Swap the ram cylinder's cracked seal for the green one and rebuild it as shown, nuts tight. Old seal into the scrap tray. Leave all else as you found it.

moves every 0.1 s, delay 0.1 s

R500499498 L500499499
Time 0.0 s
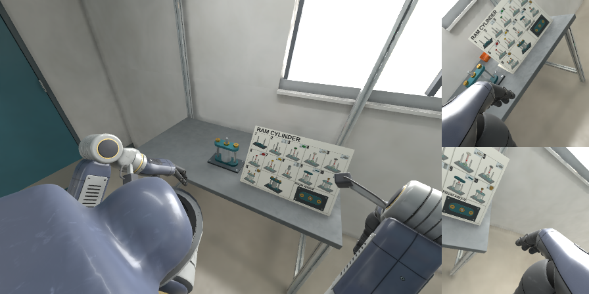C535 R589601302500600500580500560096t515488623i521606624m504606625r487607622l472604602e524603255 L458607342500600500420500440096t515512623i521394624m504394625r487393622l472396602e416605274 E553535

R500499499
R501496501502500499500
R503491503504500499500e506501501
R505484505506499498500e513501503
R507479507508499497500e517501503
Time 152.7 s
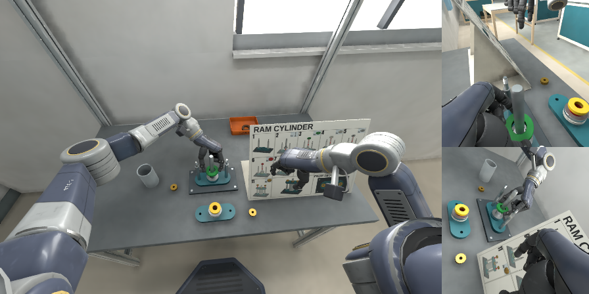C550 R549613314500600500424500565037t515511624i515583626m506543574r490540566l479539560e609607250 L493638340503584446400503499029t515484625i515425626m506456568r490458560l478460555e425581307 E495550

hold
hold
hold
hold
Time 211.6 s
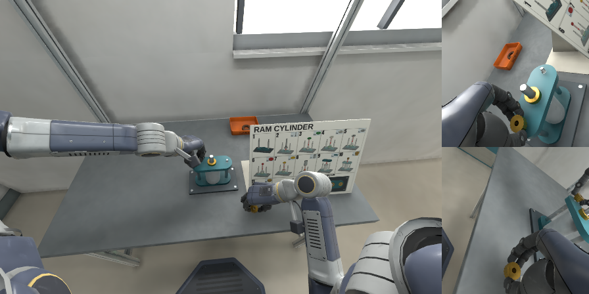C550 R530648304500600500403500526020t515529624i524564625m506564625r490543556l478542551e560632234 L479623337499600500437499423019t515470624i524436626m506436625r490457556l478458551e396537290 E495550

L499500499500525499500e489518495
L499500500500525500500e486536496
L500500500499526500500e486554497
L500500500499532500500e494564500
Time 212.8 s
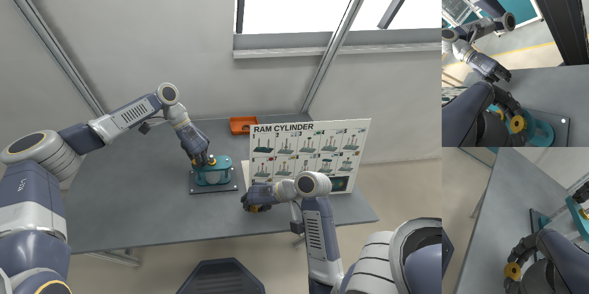C550 R530648304500600500403500526020t515529624i524564625m506564625r490543556l478542551e560632234 L479623338501600500429501570020t515471624i524437626m506436625r490457556l478458551e409570303 E495550

Lt500502500i500497500m500497500
Lt500503500i500496500m500496500
L500500499501500500500t500505500i500492500m500493500r500501501l500501501
L500499499i500494500m500495500r500501502
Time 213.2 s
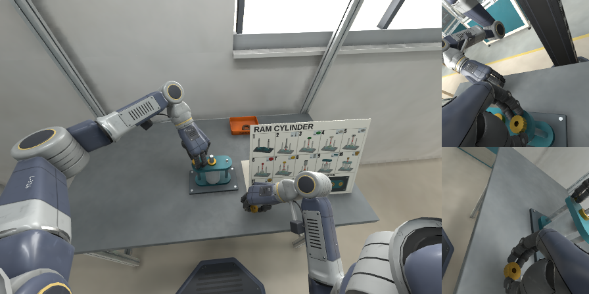C550 R530648304500600500403500526020t515529624i524564625m506564625r490543556l478542551e560632234 L479623338500600500435500576030t515475625i524431626m506431625r490457556l478459551e413570305 E495550

Li499497499r500502506l501502505
L500499499500496500500r500501504l501501504
L500499499500476500500m501500500r500501506e480502488
L499499499500455500500r500501505l501501503
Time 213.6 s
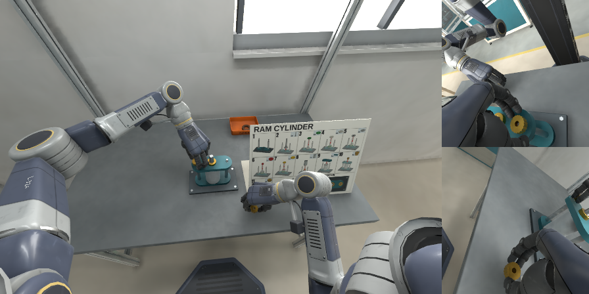C550 R530648304500600500403500526020t515529624i524564625m506564625r490543556l478542551e559632234 L479623338500600501430500571035t515478625i523428625m506428625r490459561l478460555e412570304 E495550

L498499498500446500500i500501500r500502503e457503468
L499499498500445499500r500500502l500501502
L500498498501449499500r500500501l500500502e470489473
L502498500501455499500m499499500e479473482
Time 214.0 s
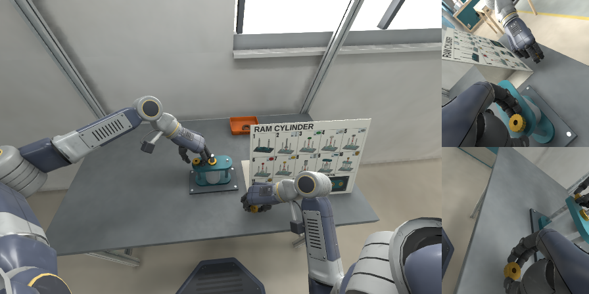C550 R531648305500600500403500526020t515529624i524564625m506564625r490543556l478542551e560632234 L478622338499600500400499500034t515478625i523429625m507429625r490460565l479462558e396571293 E495550

L502500499500460499500
L501500499500464499500e494470495
L500499498500468500500e501465501
L500499498500470500500
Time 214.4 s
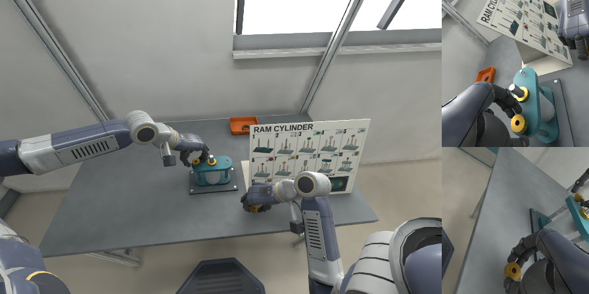C550 R530649305500600500403500526020t515529624i524564625m506564625r490543556l478542551e560632234 L478623338500600500417500445034t515478625i523429625m506428625r490460566l479461559e389559287 E495550

L501499498500469500500
L501500499500466500500
L501499500500464499500e512506514
L501499500500460499500
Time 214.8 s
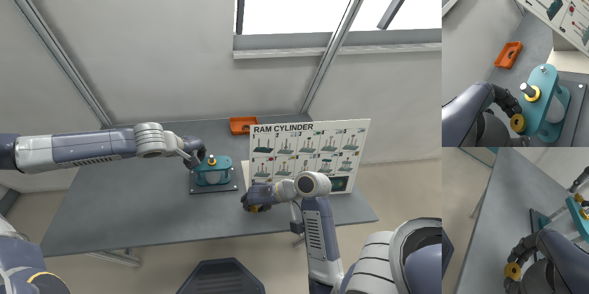C550 R530648305500600500403500526020t515529624i524564625m506564625r490543556l478542551e560632234 L478623337500600500452499412034t515478625i523429625m506428625r490460566l479461559e392552290 E495550

L501499500500452500500e533511530
L501499500500446501500
L501499500500444501500e550513534
L501500499500443501500e551513529
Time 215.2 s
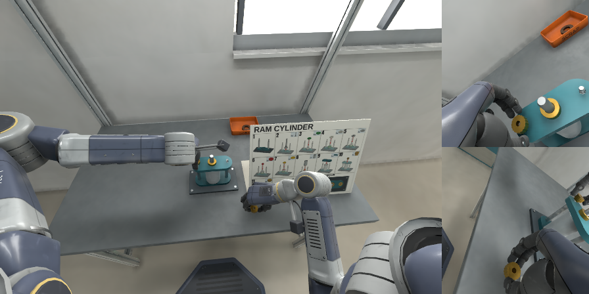C550 R530648305500600500403500526020t515529624i524564625m506564625r490543556l478542551e560632234 L479622338501600500524500403034t515478625i523429625m506428625r490460566l479461559e405557301 E495550

Re499501500 L501501498499443501500e553494524
L500501497499444501500t501497500m500501500e553471518
L500499498499444501500t501491498i500503499m500504499r500500499l500499499e550461511
L500499498499443501500t500494500i500506500m500506500r500500501l500499500e547464505
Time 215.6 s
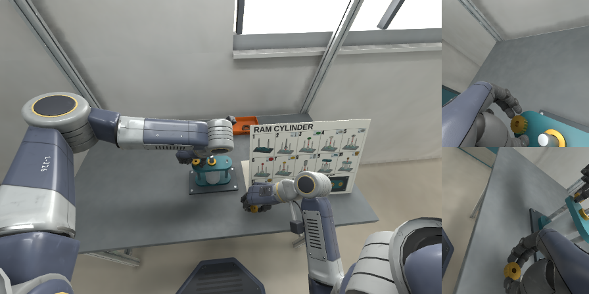C550 R530648305500600500403500526020t515529624i524564625m506564625r490543556l478542551e560632234 L479623338500600501589500453032t515476624i523429625m506429625r490460566l479461559e427554311 E495550

L500498499499443500500i500509500m500507500l500500501e541471501
L500498500500454499500t500503501i500503501m500504501e528481499
L500498500500476499500t501502500i500499500m500504500
Lt501492498i500503499m500502499r500500499l501500499
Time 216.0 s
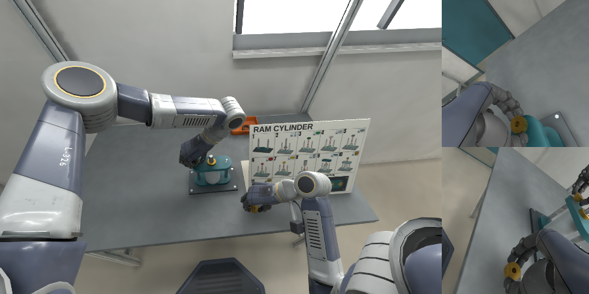C550 R530648305500600500403500526020t515529624i524564625m506564625r490543556l478542551e559632234 L478622338500600501597500524025t514474625i524435626m506435626r490460567l478461560e443541312 E495550

Lt502483496i499507498m500506497r500500497l501500497
L500500499499511500500t501484496i499507498m500506497
L500500499500532500500m500506497r500500497l501500497e497488497
L499499498500548500500i499507498r500500497
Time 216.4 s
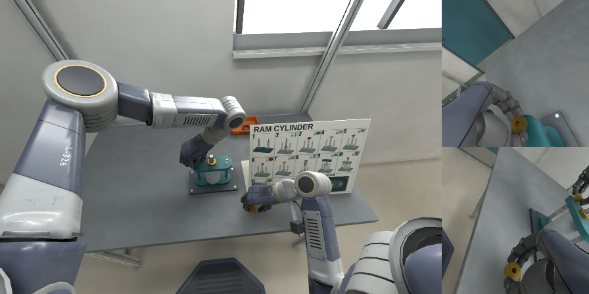C550 R530648304500600500403500526020t515529624i524564625m506564625r490543556l478542551e559632234 L479623338500600500600500504020t515471624i523436625m506436625r490460564l479461557e443539311 E495550

L499499498500554500500t501486496m500507497r500500497l501500498e482479492
L499500499500555500500t501483495i499509498m499508497r500500497l500500498e471488492
L499500499500555500500t501481494i499510497m499509497r500500497l500500498e461496491
L499499499500555500500t501480494l500500498e453501488
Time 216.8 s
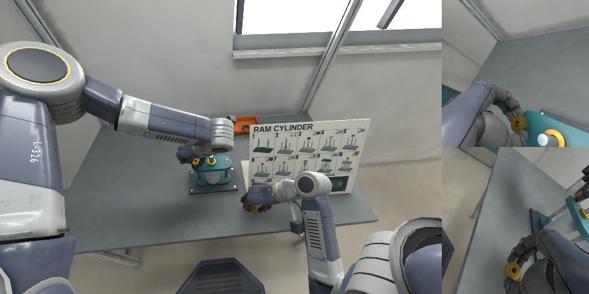C550 R530648305500600500403500526020t515529624i524564625m506564625r490543556l478542551e559632234 L479623338500600500577500436020t516471624i524436625m506436625r490460560l479461554e435533309 E495550

L499500498500555500500r500499497l500499498
L499500498500554499500e446506478
L499500498500554499500
L499500499500550499500t500481494m500509496r499499499l500499499
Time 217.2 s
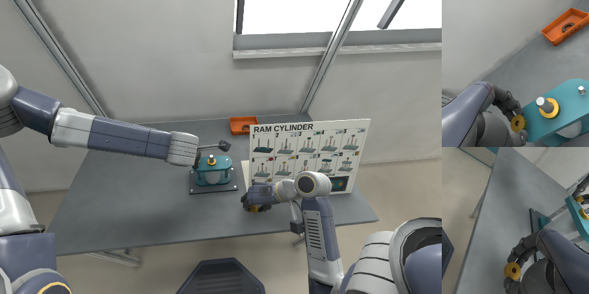C550 R530648305500600500403500526020t515529624i524564625m506564625r490543556l478542551e560632234 L479623337500600499505499400019t516470624i524436625m506436625r491460557l479460552e414534302 E495550

L499500499500540500500e467507478
L500500498500533500500e473513483
L499500499500530499500t500482494i498511497r500498499l500499499e481509486
L499500499500528499500e486508490
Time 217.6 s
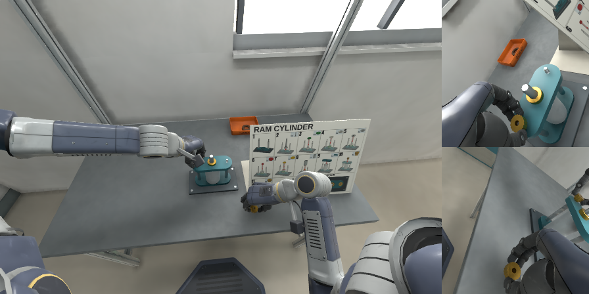C550 R530648304500600500403500526020t515529624i524564625m506564625r490543556l478542551e560632234 L479623337499600500447499415019t515470624i524436625m506435625r490459557l478459551e399536292 E495550

L499500499499526499500
L500500500499525499500e487523495
L500500500500525500500e483545495
L500500500500528500500t500485495i498509497m500508497e486560496
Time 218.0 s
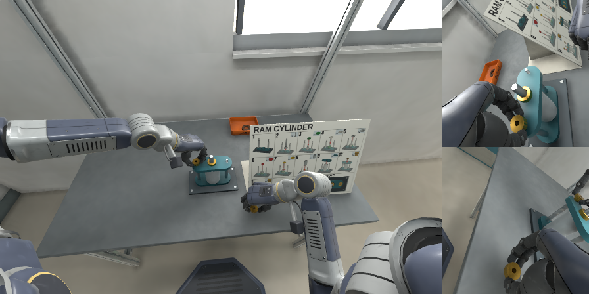C550 R530648305500600500403500526020t515529624i524564625m506564625r490543556l478542551e560632234 L478623338499600501415500447019t515470624i524436625m506436625r490457556l478458550e391547288 E495550

L500499500499534500500t500488497i498508498m500507498e496565500
L500499499499539500500t500486496i498509497m500507497e508558506
L500500499500544500500m500508497
L500500499500551500500t500488496i499508497m500507497
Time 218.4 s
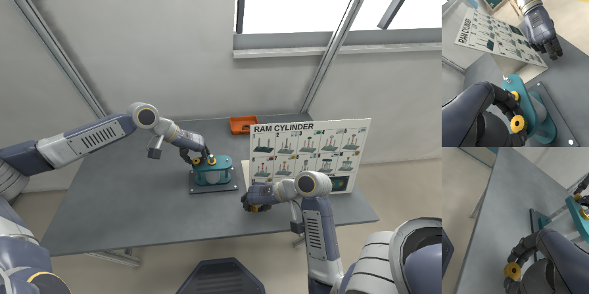C550 R530648305500600500403500526020t515529624i524564625m506564625r490543556l478542551e560632234 L479622338500600500400500493020t515470624i523436625m506435625r490457556l478458550e392567289 E495550

L500500499500555500500t500487496e538502532
L500500499501555501500
L500499499501542501500t500494498i499503499m500503499
L500499499500523500500t501500500i500499500m500499500
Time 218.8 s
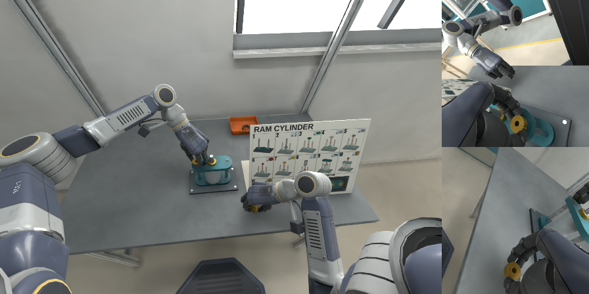C550 R530648304500600500403500526020t515529624i524564625m506564625r490543556l478542551e560632234 L479623338500600501425500566020t515471624i524436625m506436625r490457556l478458550e407571301 E495550

L499499499500510500500t500501500i500498500m500498500
Lt499502500i500497500m500496500
Lt499503500i500496500m500496500
L500500499t500505500i500496500m500495500r500501502l500501501
